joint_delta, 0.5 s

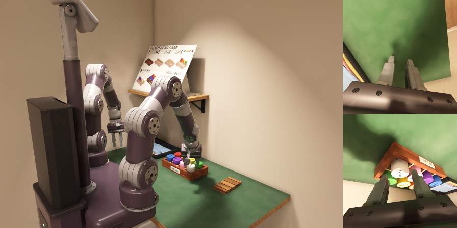R joints -14 9 32 107 74 16 -100, 461 -25 83, 37 37 -85, -70 71 0, 51. L joints 44 2 25 114 4 38 13, 287 393 102, 3 -3 -100, -86 51 -4, 27. Torso joints 568. Base. Camera -343 -844 613, 62 75 -24, 77 -64 0

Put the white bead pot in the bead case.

R559450411624383516602514 B500500500
